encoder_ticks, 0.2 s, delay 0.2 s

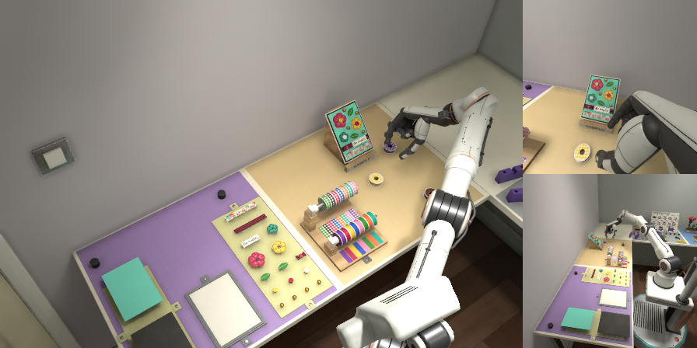R joints 51 58 36 12 104 -80, 639 -419 918, -6 49 -87, 100 6 -3, 33, tips 21 29 177, 21 104 178, 9 61 105, -14 57 94, -30 56 84. Torso joints 384. Base. Camera -205 461 2147, 58 -27 -77, -43 -90 0
2630,2709,2454,2183,3236,1143,33,21,29,177,21,104,178,9,61,105,-14,57,94,-30,56,84,384,0,0,2048

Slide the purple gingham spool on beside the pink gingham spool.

2587,2663,2517,2182,2998,1176,32,21,29,177,21,104,178,9,62,105,-14,57,94,-30,56,84,384,0,0,2048
